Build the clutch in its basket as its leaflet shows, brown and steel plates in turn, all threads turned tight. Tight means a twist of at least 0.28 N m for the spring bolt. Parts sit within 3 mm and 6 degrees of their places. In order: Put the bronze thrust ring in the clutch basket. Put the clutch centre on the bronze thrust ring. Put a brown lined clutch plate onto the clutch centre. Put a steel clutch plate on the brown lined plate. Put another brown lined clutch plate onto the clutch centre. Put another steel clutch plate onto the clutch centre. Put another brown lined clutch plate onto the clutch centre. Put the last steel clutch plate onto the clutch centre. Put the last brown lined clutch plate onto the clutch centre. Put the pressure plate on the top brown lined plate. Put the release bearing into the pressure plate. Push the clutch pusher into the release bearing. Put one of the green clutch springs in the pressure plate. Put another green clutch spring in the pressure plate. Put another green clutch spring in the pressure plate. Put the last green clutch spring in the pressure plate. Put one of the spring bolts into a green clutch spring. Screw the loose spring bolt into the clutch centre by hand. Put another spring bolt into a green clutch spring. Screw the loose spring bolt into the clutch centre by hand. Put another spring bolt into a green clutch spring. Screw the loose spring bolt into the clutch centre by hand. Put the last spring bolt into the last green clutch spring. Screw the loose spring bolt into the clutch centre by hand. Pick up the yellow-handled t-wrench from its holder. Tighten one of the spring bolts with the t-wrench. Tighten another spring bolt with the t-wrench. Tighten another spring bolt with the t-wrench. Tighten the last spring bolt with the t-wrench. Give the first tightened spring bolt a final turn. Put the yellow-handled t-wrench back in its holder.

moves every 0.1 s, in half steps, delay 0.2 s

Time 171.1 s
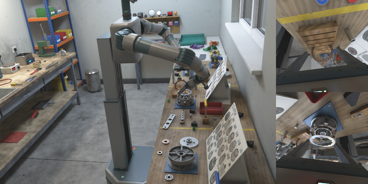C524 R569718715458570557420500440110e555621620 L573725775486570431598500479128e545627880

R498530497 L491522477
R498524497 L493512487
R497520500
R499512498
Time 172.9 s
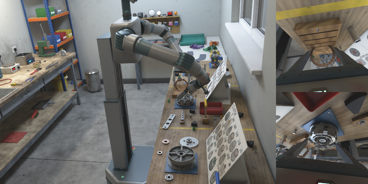C524 R570726714459570558419501442127e554628622 L572728771486571431598501480110e547630877

L498456497
L498474497
hold
L497496500
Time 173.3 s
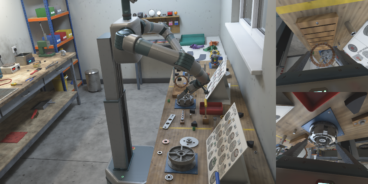C524 R569726714459570558419501441127e554628622 L572720771486571431598500480110e546625879

hold
hold
R496484498 L499484498500506490500
R496468498 L499468496501512477500
R498442497500498497500 L501450484503524456500e500468507
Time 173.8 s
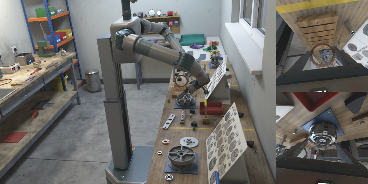C524 R569726714459570558419501442127e554628622 L572719771486571431598500480110e546625879

R499424496500496493500 L499440471504534440500
R497414485498490487500 L498446457506540434500
R495412469498484480500 L497460445508542433500e513514488
R490432438497478475500 L498478432511544430500e517550476
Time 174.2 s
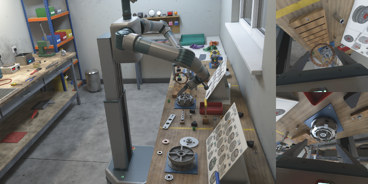C524 R570716714460571558420502440127e555621620 L572711768495575434591476465110e545620881

R487462403496474471500 L498490422515544428500e525572462
R481494378493472470500 L498498412518546426500
R480514369493472470460 L499502407521546426500
R480522366493472473460 L500506404523548426500
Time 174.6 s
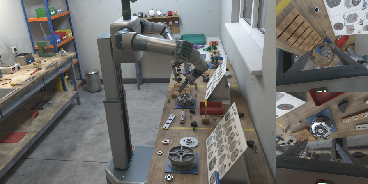C524 R568706703464578551429513430127e552607612 L572708757510579439561447441110e548626878

R481526368494472475460 L500508404526548427500
R481526368492472476461 L500508404530548429500e569582376
R480526369492470476500e429508435 L497506404533548429500e570576361
R480524369491470477500 L497506404537546431500e572566347
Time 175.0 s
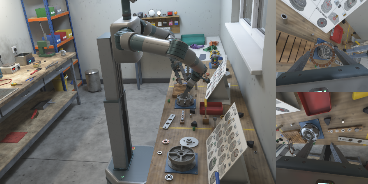C524 R566710680470586542445521419061e542603599 L572709740527579445515440421110e557641864

R478526368491470477500 L495508405541546434500e566556339
R480524369491470477500e421512446 L496510409542546435500e557544333
R481524371489470478500e418516448 L497514414546544437500e550534333
R481524371489470478500 L496520434540536446500e535524361
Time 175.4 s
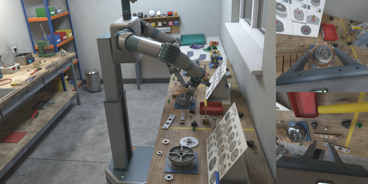C524 R563714657476591533464524410049e529603588 L572711724545576453470463412110e569653839

R482522370488470479500 L497522455531526461500
R481522371488468479500 L499520481518516477500
R480522374486468481500e428514468
R480522374484468482500e427516471 L500502503503502498500
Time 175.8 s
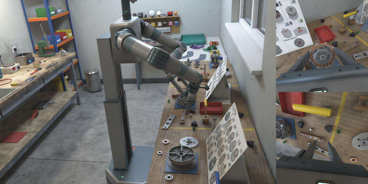C524 R560719633483596524484522404049e515605579 L572714712558570459445496416110e576659813

R481524371486468483500e430512474
R482522370486468483500e442504481 L498498501
R482524370486468483500e446498483
R484526376484468485500
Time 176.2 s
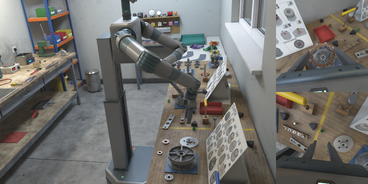C524 R557723611490599514505515401049e501607573 L572715712559570459444499417110e577659811

R485532383482470486500
R488534412485474489500
R492536444490482493500
R495526476495490496500
